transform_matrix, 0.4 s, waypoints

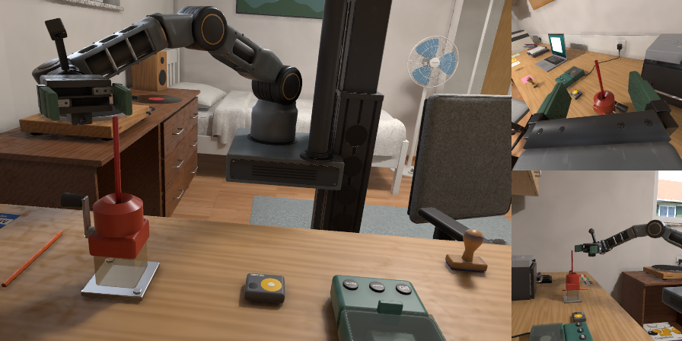R 340 588 259, -66 75 -4, 75 66 0, 94. Camera 72 1139 371, 3 -94 -34, -100 -5 6
matrix: -0.025 0.750 -0.661 0.340 0.025 0.661 0.750 0.588 0.999 0.002 -0.035 0.259; gripper: 0.094

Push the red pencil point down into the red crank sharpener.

done
